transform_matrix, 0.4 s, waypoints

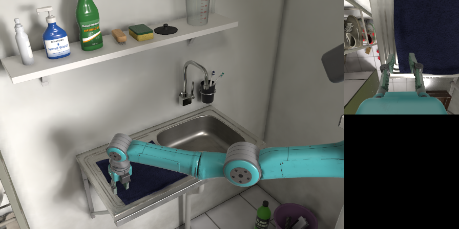R 984 533 872, 24 0 -97, 0 -100 0, 36. Camera 87 851 1790, 71 -44 -54, -54 -84 -2
matrix: 0.970 0.000 0.241 0.984 0.000 -1.000 -0.001 0.533 0.241 0.001 -0.970 0.872; gripper: 0.036

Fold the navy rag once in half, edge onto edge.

matrix: 0.970 0.000 0.242 0.983 0.000 -1.000 -0.001 0.532 0.242 0.001 -0.970 0.849
